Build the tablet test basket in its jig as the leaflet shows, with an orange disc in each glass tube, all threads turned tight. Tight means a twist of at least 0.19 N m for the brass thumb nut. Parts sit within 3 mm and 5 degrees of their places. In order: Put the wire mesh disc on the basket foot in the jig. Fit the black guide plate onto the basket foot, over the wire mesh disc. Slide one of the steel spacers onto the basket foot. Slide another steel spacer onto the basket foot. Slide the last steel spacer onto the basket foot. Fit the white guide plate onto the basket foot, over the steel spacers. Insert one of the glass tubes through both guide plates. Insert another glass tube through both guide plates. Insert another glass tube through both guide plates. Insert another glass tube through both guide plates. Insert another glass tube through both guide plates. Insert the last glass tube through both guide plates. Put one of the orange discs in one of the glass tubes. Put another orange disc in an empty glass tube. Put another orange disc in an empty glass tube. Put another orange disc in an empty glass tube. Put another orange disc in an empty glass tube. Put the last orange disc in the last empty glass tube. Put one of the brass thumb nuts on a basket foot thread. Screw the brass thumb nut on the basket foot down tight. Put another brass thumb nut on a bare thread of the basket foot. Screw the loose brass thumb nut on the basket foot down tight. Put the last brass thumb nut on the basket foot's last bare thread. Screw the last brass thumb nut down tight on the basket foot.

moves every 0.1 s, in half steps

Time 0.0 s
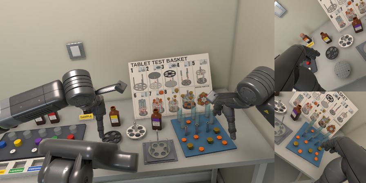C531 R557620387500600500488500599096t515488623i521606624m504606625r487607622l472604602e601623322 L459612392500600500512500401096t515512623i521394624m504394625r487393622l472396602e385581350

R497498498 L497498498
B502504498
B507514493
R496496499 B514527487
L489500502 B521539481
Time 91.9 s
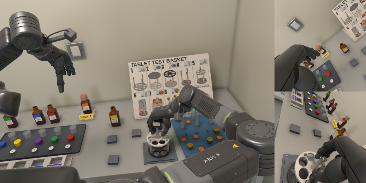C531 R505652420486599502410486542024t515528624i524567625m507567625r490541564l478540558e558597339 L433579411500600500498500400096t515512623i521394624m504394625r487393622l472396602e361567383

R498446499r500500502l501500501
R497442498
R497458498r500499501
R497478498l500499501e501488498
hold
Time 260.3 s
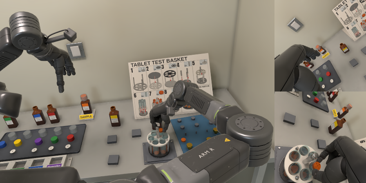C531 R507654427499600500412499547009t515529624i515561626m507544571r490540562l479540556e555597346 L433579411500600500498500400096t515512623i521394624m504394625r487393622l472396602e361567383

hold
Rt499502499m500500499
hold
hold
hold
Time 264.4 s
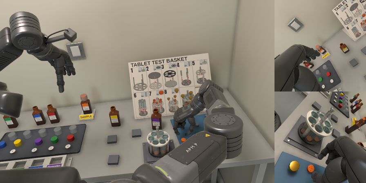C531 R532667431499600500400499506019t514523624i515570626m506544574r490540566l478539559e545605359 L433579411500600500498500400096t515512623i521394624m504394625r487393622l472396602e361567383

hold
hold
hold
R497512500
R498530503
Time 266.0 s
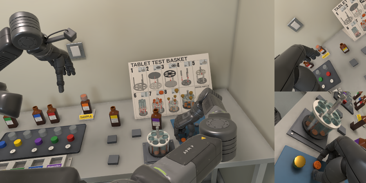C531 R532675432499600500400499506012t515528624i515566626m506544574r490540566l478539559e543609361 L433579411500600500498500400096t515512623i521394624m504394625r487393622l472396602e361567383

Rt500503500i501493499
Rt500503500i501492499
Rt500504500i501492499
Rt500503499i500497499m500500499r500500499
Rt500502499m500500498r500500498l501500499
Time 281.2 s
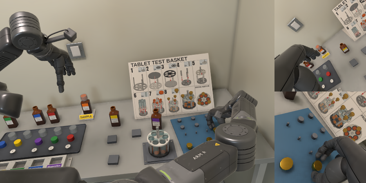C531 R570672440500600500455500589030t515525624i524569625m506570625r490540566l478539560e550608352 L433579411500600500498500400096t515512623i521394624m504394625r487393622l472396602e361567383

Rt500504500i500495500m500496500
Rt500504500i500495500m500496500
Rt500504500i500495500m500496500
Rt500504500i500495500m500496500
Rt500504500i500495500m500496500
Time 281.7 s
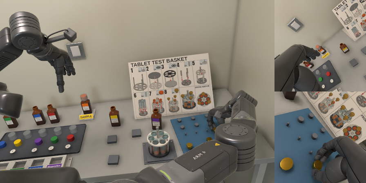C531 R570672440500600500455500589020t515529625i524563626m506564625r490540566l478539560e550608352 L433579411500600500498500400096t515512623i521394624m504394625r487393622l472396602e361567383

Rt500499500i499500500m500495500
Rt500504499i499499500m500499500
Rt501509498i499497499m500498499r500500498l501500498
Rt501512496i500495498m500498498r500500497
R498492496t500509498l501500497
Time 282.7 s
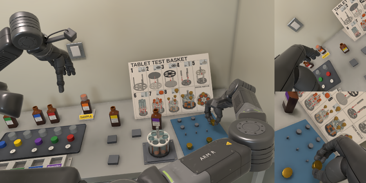C531 R564656437500600500457500590018t515530625i524561626m507563626r491540560l479540555e555600344 L433579411500600500498500400096t515512623i521394624m504394625r487393622l472396602e361567383

R423430467500508500500t501511497m499495498r500500497l500501498
R414446463500508500500t501512497i499494498l500501498
R405456461500510500500m499494498r499501498l500500498e520480448
R402468459499510502500l500501498e515484454
R400476458499510502500t502512497
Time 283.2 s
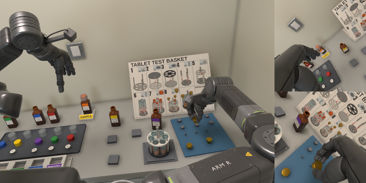C531 R542645428501600501465500594017t515530624i524561626m506563625r490541557l479541552e561594330 L433579411500600500498500400096t515512623i521394624m504394625r487393622l472396602e361567383

R398486456499510502500r500501499
R397494455499510502500
R400504458499510502500
R408512461499510502500t501512497r500501499
R426522469500508500500
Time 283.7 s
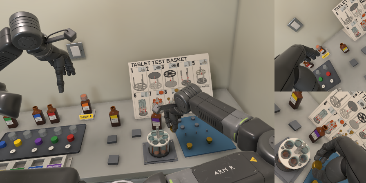C531 R517646418500600500473500596017t516530625i524561626m506563625r490542556l478542551e562594326 L433579411500600500498500400096t515512623i521394624m504394625r487393622l472396602e361567383

R451526479
R474520489499502502500
hold
hold
hold
hold
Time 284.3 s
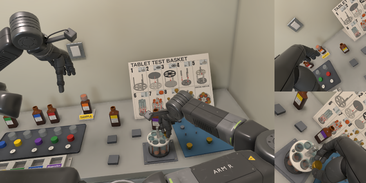C531 R513650416500600500474500597017t516530625i524561626m506563625r490542556l478542551e562594327 L433579411500600500498500400096t515512623i521394624m504394625r487393622l472396602e361567383

hold
R498504499
R497510498
R497514498
R497512498
hold
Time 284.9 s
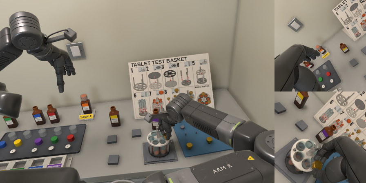C531 R513652416500600500474500597017t516530625i524561626m506563625r490542556l478542551e562595327 L433579411500600500498500400096t515512623i521394624m504394625r487393622l472396602e361567383

hold
R498498499
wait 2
R498500499500534500500
R498500499500566500500
R498498499501588498500
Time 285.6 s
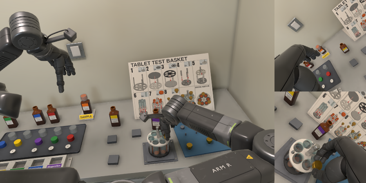C531 R513653416500600500496500600017t516530625i524561626m506563625r490542556l478542551e562595329 L433579411500600500498500400096t515512623i521394624m504394625r487393622l472396602e361567383

R500500500501600498500e476490564
R500500500500612500500
R500498500500618500500
R500498500500606500500t500512497i498493498r500501500e451496588
R498498499500562497500
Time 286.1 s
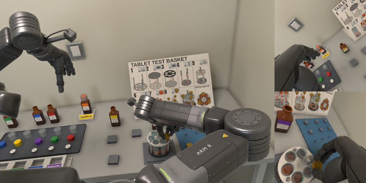C531 R513653416499600501578500562017t515530625i524561625m506563625r490542556l478542551e553594349 L432579411500600500498500400096t515512623i521394624m504394625r487393622l472396602e361567383

R500498497498524499500
hold
R500498497500500500500
hold
Rt502511497i499495498
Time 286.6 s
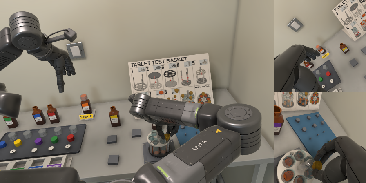C531 R513653416500600500584500554017t514530625i524560625m506562625r490543556l478542551e551593351 L433579411500600500498500400096t515512623i521394624m504394625r487393622l472396602e361567383

R500500497t501505499i499498499m500498499
R501500496500496500500t500499500i500501500m500501500
R499500494500464500500
R499500494500420500500t500499500i500502500m500502500
R500500497500392500500t500498500i500502500m500503500e548504409
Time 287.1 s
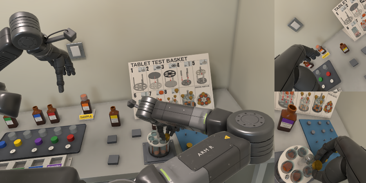C531 R513653416500600500560500580021t515527625i524563626m506564625r490543556l478542551e555594345 L433579411500600500498500400096t515512623i521394624m504394625r487393622l472396602e361567383

R498498496500384500500t500497500i500503500m500504500
R497496498500388500500t499497500i500503500m500502500
R497496498502400501500t500498500
R496496499502414501500
R497494500503446502500i500499500
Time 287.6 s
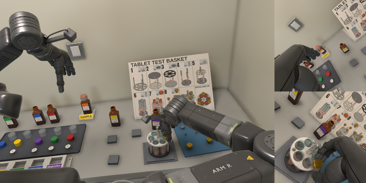C531 R513653415501600499479501598027t514524625i524567626m506567625r490543556l478542551e562595328 L433579411500600500498500400096t515512623i521394624m504394625r487393622l472396602e361567383

hold
R498496499502496501500t500501500i500501500r500498504l500499504
Rt500502500i500501500r500499504l500499503
Rr500498507l501498506
Rt501503500i500498500m501500500r500499507l501498506
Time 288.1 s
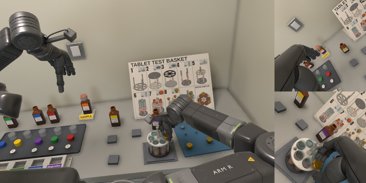C531 R513653416500600500474500597026t515526625i524567626m506567625r490541562l479540556e562596327 L433579411500600500498500400096t515512623i521394624m504394625r487393622l472396602e361567383

R498498499500504500500t501510498i499494499m500496499r500499504l501499504
R497498498500522500500t500504500i500497500m500498500r500500503l500500502
R497498498500552500500t500507498i500497499m500497499r500500501
R497498498500578500500t502513496i499494498m500496498r500500498l500501498
R497498500501596498500t503515495i499492497m500494497
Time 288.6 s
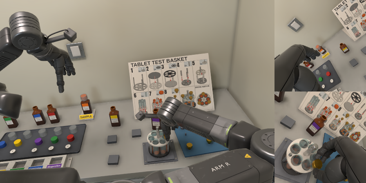C531 R513653415500600500514500599018t514532624i524564625m506564624r490540565l479540558e561596330 L433579411500600500498500400096t515512623i521394624m504394625r487393622l472396602e361567383

R497496500501608498500t503512496m500495498r500500497l501500497e471488578
R497496500500616500500t503514496i498491498m500495499r500500497l501500498
R499496502500618500500t504516495m500494498l501500498
R499496502500620500500r500500497l500500498
R498496499498616499500t504515496m500496499r500500497l500500498e437496588
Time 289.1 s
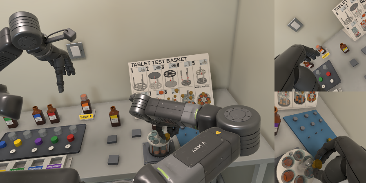C531 R513653416499600501592500540017t514531624i524563625m506563624r491540560l479540555e551595352 L433579411500600500498500400096t515512623i521394624m504394625r487393622l472396602e362567383

R497496498498580499500t504513497i499494498m500497499l500500498
R498496499498536499500t503511497r499501497l500501498
Rt503508498i499495498m500498499l500501498
Rt503506499i499496499m500499500
R498496499t503503499i499497499m500501500r500502499l500501499
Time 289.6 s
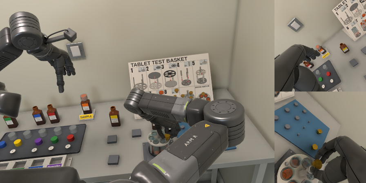C531 R513653416500600500599500515018t515530624i524564625m506563625r490541557l479541552e545594359 L433579411500600500498500400096t515512623i521394624m504394625r487393622l472396602e361567383

Rt501502500i500498500r500501500
R497496498500498500500t500501500i500499500m500499500r500500501l500500501
R497496498500480500500t500501500i500501500m500500499r500499501l500499501
R498498499500438500500t500500499i500502500m500501500r500499500e530492462
R498498499500402500500t500499500i500503500m500503500
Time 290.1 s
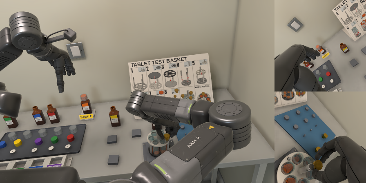C531 R513653416500600500591500542022t515528625i524565626m506564624r490541558l478541553e548594356 L432579411500600500498500400096t515512623i521394624m504394625r487393622l472396602e361567383

R500496497501386498500i500502500
R501496496501382498500m500501500e556504402
R498498496500382500500t500500499
R497498498502388501500m500499500
R497498498502398501500r500500502l501500501
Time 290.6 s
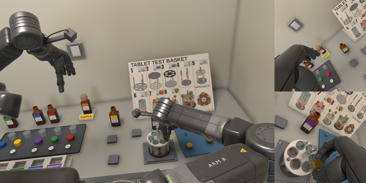C531 R513653416501600500513500599024t515528624i524567626m506566625r490541557l478540552e560595334 L433579411500600500498500400096t515512623i521394624m504394625r487393622l472396602e361567383

R498498499502406501500t500499500m500500501r500499504l501499504
R497496500502434501500
R497496500502468501500m500501500l500499502
R498496499r500500502l500500502
Rr500500502
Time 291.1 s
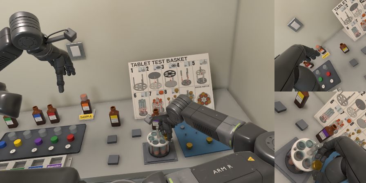C531 R513653416500600500474500597025t515527624i524567626m506566625r490540562l478539557e562596327 L433579411500600500498500400096t515512623i521394624m504394625r487393622l472396602e361567383

Rr500500502l500500503
R498498499500502500500t501502500i500496500m500497500r500500504
Rt501504499i500497499m500498499r500500503l501500502
R497498498500512500500t502518495i499490497m500492497r500501500l501500499
R498498496500540500500t500502500i500498500m500499500r500501500l501500501
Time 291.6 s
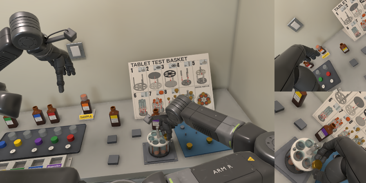C531 R513653416500600500481500598018t515531623i524563625m506563624r490540565l479539559e562596327 L433579411500600500498500400096t515512623i521394624m504394625r487393622l472396602e361567383

R497498498500568500500t501513497i499492499m500495499r500500499l500500499
R496498499500588500500t504524491i498486496m499489496r500500497l500500498e486490547
R497498500500604500500t505529488i497483494m499486494
R498498499500616500500t505524491i498487495m500489495l501500497
R497498500500618500500t505521493i498488496m500490496r500500497
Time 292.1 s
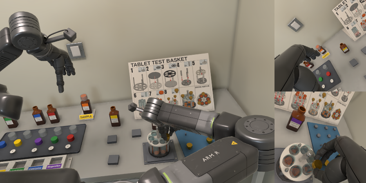C531 R513653416499600500562500579016t514531623i524562625m506562624r490540562l479539556e557594340 L433579411500600500498500400096t515512623i521394624m504394625r487393622l472396602e361567383

R497498500498618499500t504518494i498489496m500492497l501501498
R497498500498618499500t504514496i498492497m500494498r500500497l500500498e439498592
R498496499498598499500t504511497i498493498m500496499r500500497l500500498e447494570
R498496499498554499500t504508498i498495499m500497499l500500498
Rt504507498i499495499r500501498l500501498
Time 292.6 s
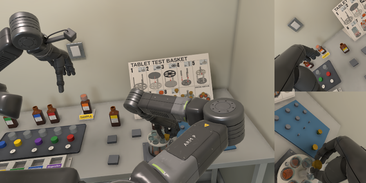C531 R513653416500600500599500515017t514530624i524563626m506562625r491540558l479540553e545594359 L432579411500600500498500400096t515512623i521394624m504394625r487393622l472396602e362567383

R500498497500502500500t504507499m500497499
Rt503506499i499495499m500498500l500501499
Rt502504499i499497499m500499500r499501500
R497498500500498500500t500502500i500499500m500500499r499500500
R498498499500492500500t500500499i500501500m500501500r500499500l500499500
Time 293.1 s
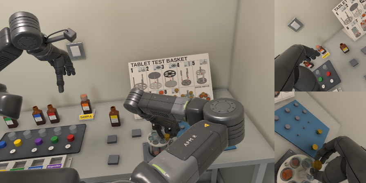C531 R513653416500600500599500516019t514528624i524563626m506562625r490541557l478541552e545594359 L433579411500600500498500400096t515512623i521394624m504394625r487393622l472396602e362567383

R498498499500456500500t500499500i500502500m500502500r501499500
R498498499500414500500t500499500i500502500m500502500e546490439
R498498496500388500500t500499500i500502500m500502500
R498496496500382500500
R498498496500384500500
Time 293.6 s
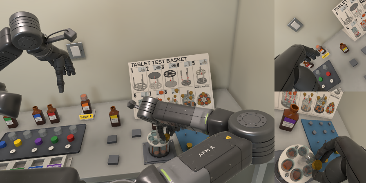C531 R513653416500600499557500582023t514527624i524565626m506565625r491540557l478540552e555593344 L433579411500600500498500400096t515512623i521394624m504394625r487393622l472396602e361567383

R498496499502384501500i500502500m500501500r500499502l500500502
R497498498502392501500r499501505l501499505e532502422
R498498499502402501500r499500505
R497496500502422501500m500501500r499500504
R500496500502454501500r500500502l500500502
